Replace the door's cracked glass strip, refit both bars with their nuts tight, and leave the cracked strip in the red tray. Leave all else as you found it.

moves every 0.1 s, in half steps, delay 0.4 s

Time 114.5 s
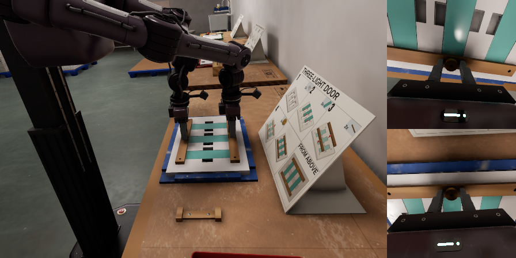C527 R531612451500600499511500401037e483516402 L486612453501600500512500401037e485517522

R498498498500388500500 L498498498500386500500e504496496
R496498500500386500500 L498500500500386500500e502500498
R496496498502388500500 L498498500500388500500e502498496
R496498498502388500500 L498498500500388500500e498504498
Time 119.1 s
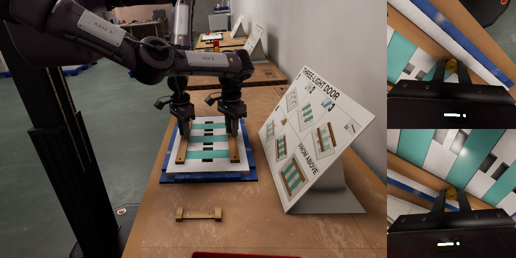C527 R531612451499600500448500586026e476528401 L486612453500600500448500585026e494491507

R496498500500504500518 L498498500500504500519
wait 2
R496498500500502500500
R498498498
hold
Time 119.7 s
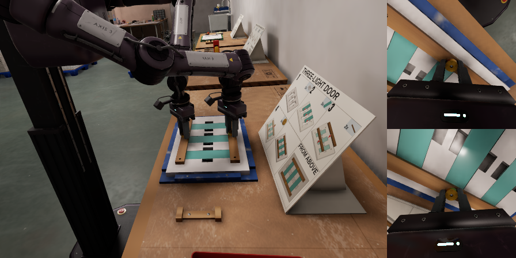C527 R531612451500600500449500586026e476528401 L486612453500600500448500586026e494491507

hold
hold
R498496498 L498496498
R498484498 L498486498
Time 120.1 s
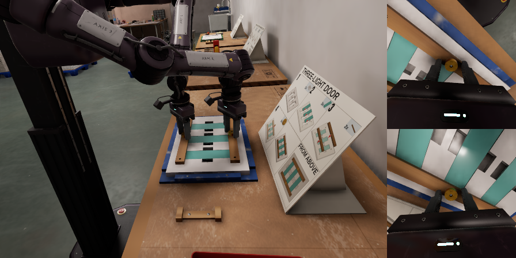C527 R531612451499600500450500586044e476528401 L486612453500600500450500586045e494491507

R496470498e510486497 L498474500
R495454494500498498500 L499458506500498500500
R495446488502494498516e516478474 L499448510500494498515
R490456477504486496500e524468450 L502458520498488496500
R485472465503482494500e520470432 L503474532495482494500
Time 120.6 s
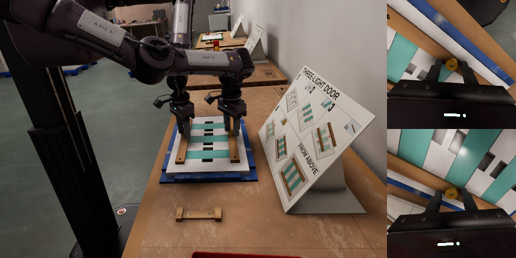C527 R531610451499600500450500586044e477528400 L486610453500600500450500586045e494490507

R480482460503480494500e510482431 L503480536495478494500
R480480454503474492500e501484424 L504478544493476495500e482498570
R474478434503464488500e495474396 L508476566489464491500e464510612
R466474419505454484500e486456373 L510474585485454489500e442506634
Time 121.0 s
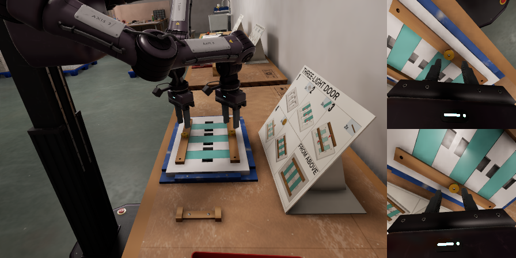C527 R530600447503600502443500583044e480524393 L487601457502600498444503583050e493484513

R462474413504450482500e472448368 L510474591483450490500
R460472411502450482500e455458380 L510472587483450490500e405500627
R462474415500454482500e440470393 L510474583481454492500e383522623
R469478425500458482500e433478408 L511478577481458494500e371534608
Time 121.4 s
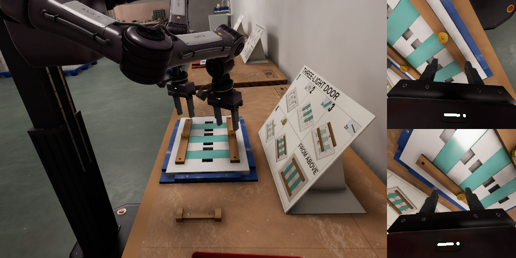C527 R525596435511599506426504567060e480519372 L489596469509599492426512566060e489483531

R474482438501466484500e435488428 L508482566486466495500e386528575
R481486451499474486500 L507486552490474497500e414518546
R489490467497484490500 L505490532494482499500
R494494480500492496500 L502494518496490498500
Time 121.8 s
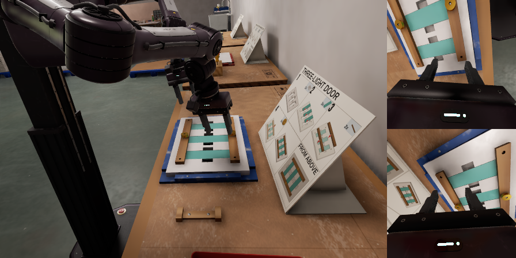C527 R517590416522597513408516536060e470510345 L492590489520597484409524533060e467484560

R497498492500496498500
hold
R498500500500500500500 L498500500
hold
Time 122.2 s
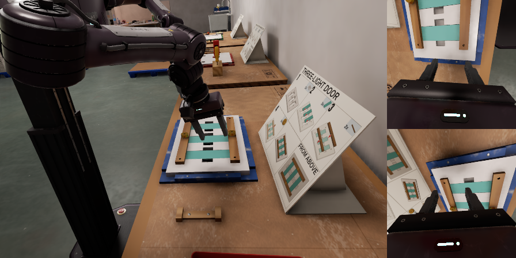C527 R513588407528595516405525520060e458507332 L493588498525595481405528514060e447488572

hold
hold
hold
hold
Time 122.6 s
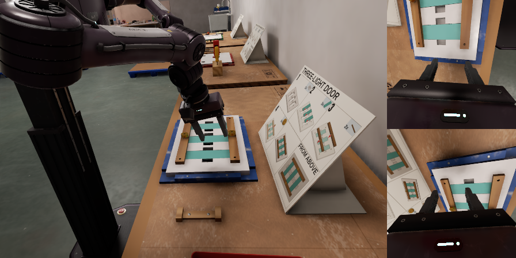C527 R513588406528595516405525518060e457507331 L493588499526595480405528513060e445488573

hold
hold
hold
hold
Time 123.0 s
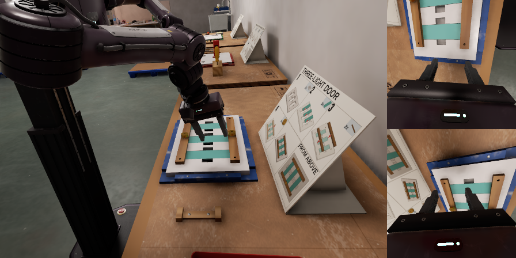C527 R513588406528595516405525518060e457507331 L493588499526595480405528513060e445488573

hold
hold
hold
hold
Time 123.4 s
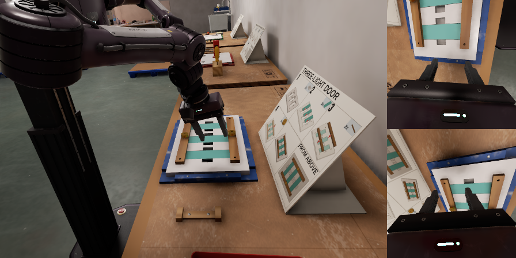C527 R513588406528595516405525518060e457507331 L493588499526595480405528513060e445488573

done
